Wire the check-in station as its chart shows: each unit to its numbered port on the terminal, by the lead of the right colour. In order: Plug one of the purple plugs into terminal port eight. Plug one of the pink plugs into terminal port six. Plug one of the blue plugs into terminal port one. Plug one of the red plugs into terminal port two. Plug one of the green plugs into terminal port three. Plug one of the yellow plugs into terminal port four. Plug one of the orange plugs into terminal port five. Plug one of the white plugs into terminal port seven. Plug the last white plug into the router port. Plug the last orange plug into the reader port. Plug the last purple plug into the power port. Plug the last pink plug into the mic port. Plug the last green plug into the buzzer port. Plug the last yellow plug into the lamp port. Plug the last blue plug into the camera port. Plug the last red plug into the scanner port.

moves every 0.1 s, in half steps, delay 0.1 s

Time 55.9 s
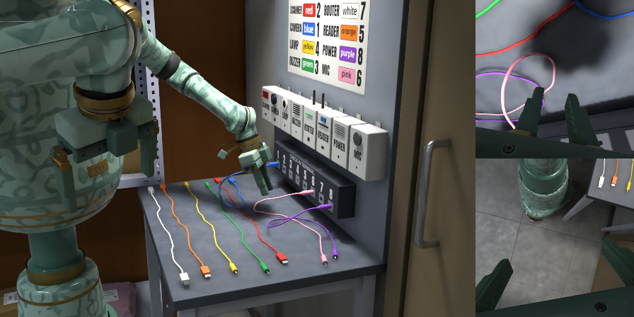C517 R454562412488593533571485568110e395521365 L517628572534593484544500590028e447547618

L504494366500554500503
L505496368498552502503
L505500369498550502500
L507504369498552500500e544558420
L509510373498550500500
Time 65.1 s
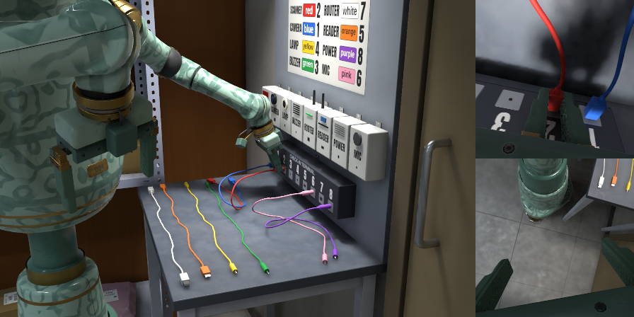C517 R454562412488593534571485568110e395521365 L528625617535593511470501595016e444542621

hold
hold
L498498498
hold
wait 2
L498498500500500500512
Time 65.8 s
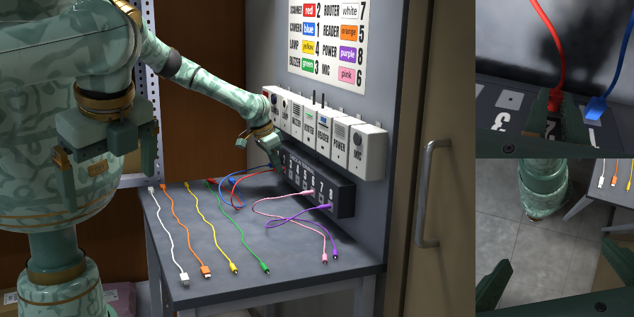C517 R454562412488593534571485568110e395521365 L528625617535593511469501595016e444542621

hold
hold
hold
hold
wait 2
L483482493
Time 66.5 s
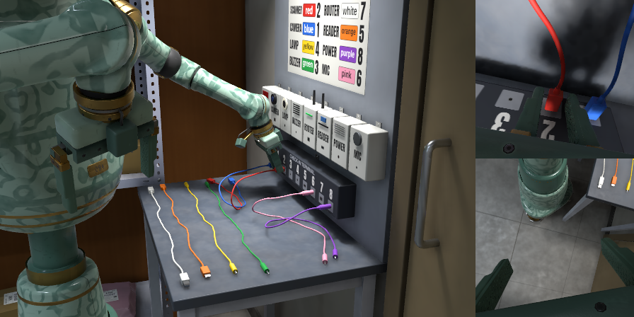C517 R454562412488593534571485568110e395521365 L527625617535593511469501595028e444542621

L469468483500502500500
L471472462500512500500
L486486438500524500500
L501500405500538502500
L511508381500548502497
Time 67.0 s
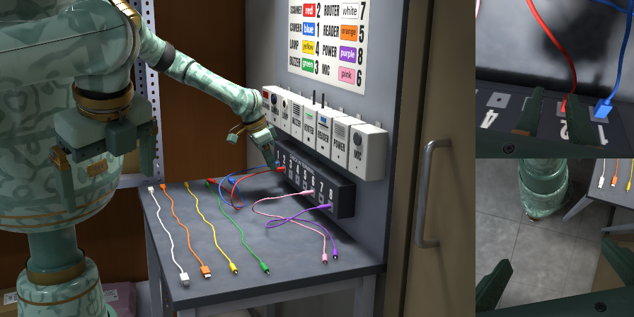C517 R454562412488593534571485568110e395521365 L523620604537593505485500599028e442538623

L511510370500554500500
L505512369498556500500
L495514373498556500500
L483518375498556500500
L468522378498558500500
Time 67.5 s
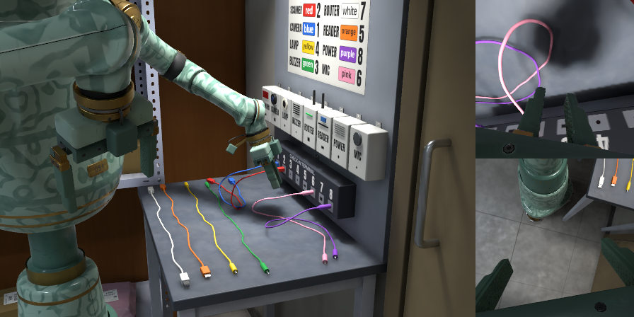C517 R454562412488593533571485568110e395521365 L523624570535593488534499594025e450546617

L456524382498558500500
L452524380498556500500
L455520376498554500500
L464514370498552500500
L476510368498550500500e527560429
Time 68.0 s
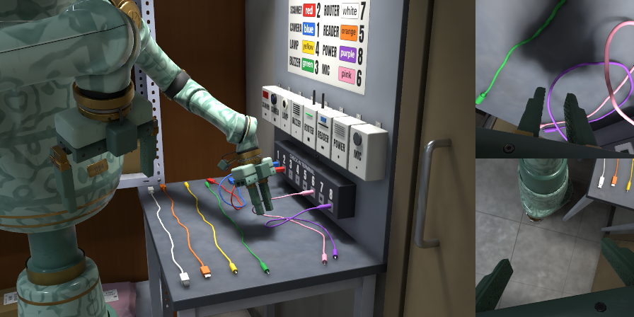C517 R454562412488593533571485568110e395521365 L512629538525593472575499566025e453559606

L486506366498546502500e533558418
L493504369498544502500
L497504385500540500500
L499508407500532500500
L499522435500522500500
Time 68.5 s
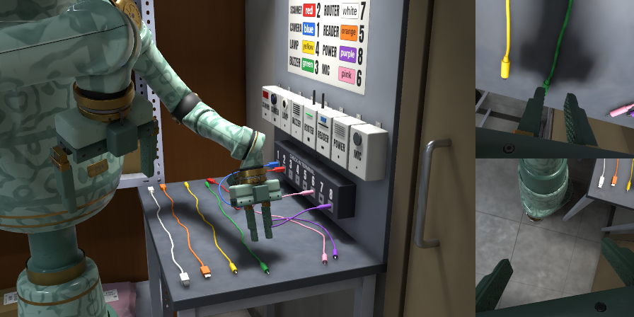C517 R454562412488593533571485568110e395521365 L510631506513593465594500533025e462571585

L502532461498512500500
L501524482
hold
hold
hold
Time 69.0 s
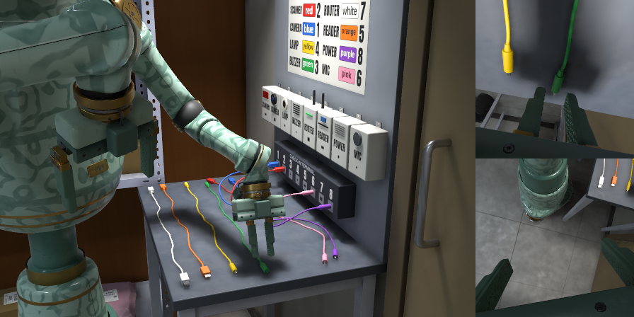C517 R454562412488593534571485568110e395521365 L511636501510593464596500528025e463573579

hold
L502516500
L504530497500498500500
L502534498
L500530498
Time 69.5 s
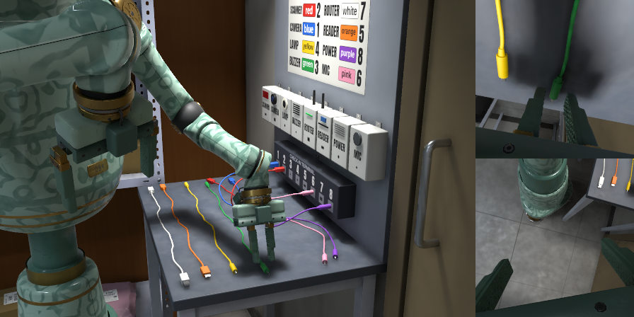C517 R454562412488593534571485568110e395521365 L511641500511593464596500529025e463574577

L500522500
L500514502
hold
L498506500
hold
L498506500500500500475
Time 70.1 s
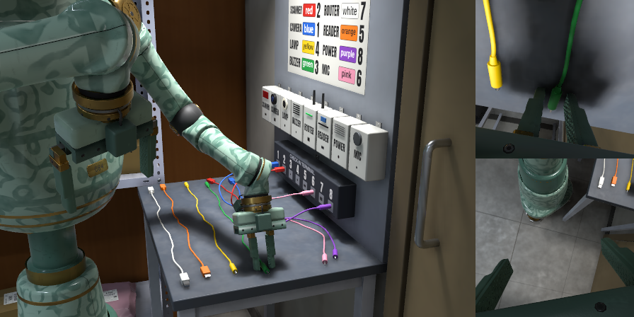C517 R454562412488593534571485568110e395521365 L511644500511593464596500529025e462575576

hold
hold
hold
hold
hold
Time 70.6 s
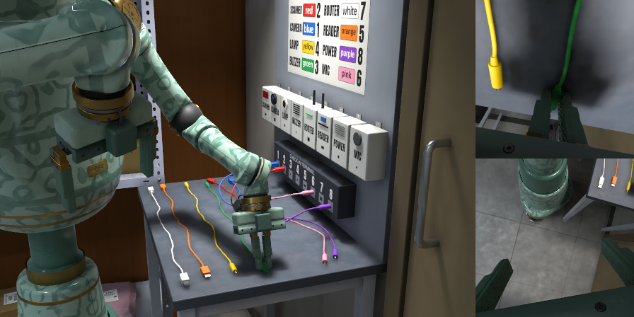C517 R454562412488593534571485568110e395521365 L511644500511592464596500529011e462575576

hold
L500480500502498500500
L500454502502494500500
L495436507500486500500
L485432517500478500500
L473424531500464500500
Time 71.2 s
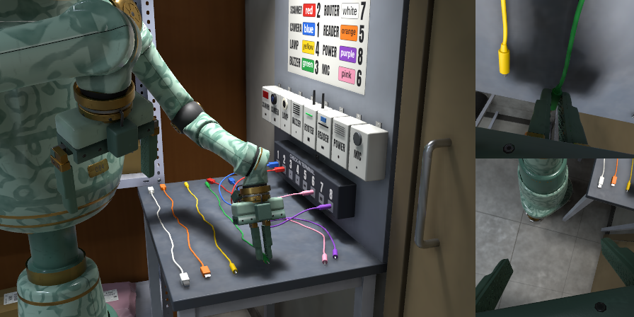C517 R454562412488593534571485568110e395521365 L510634502514593465593500536011e462573581

L464418542500452500500e468492550
L467420556500446500500
L475428571500446500500
L493444592502446500500
L508460612502446500500
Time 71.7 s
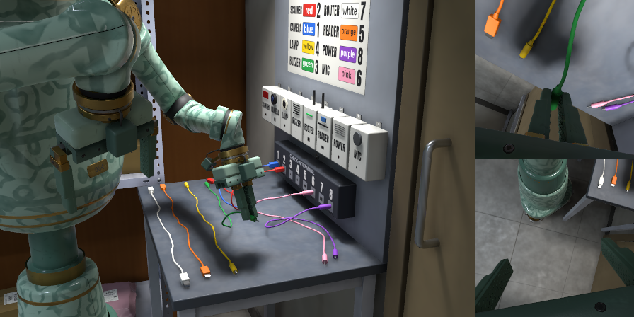C517 R454562412488593534571484568110e395521365 L503614516527592473569500572011e454567597

L523478626500450500500e470444578
L532492633500454500500e470438574
L538500632502458500500e473434567
L540504631502460500500e475436555
L538510632502458500500e473446545
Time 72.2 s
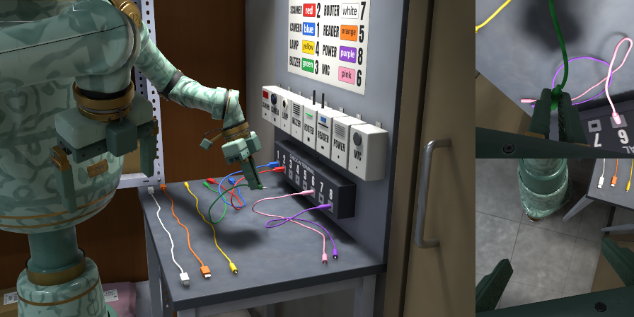C517 R454562412488593534571484568110e395521365 L510611549535593487534500594011e447551615

L532516631502456498500e469462533
L525524630502454498500e465478522
L521534628502452500500e465494512
L516542623502450500500e470510501
L511546614502452500500e475520494
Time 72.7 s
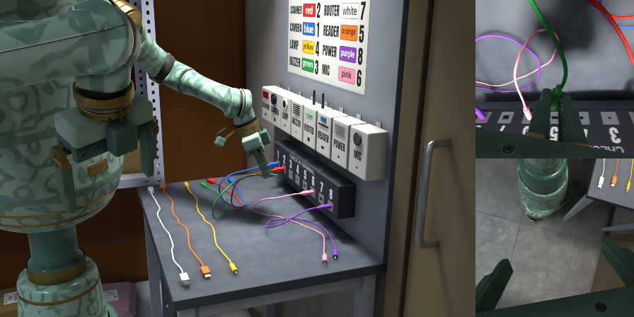C517 R454562412488593534571484568110e395521365 L518617583537593502493500600011e439546620

L514536587502464500500
L520526560502478500500
L532516533500490500500
L537508518
L526502508
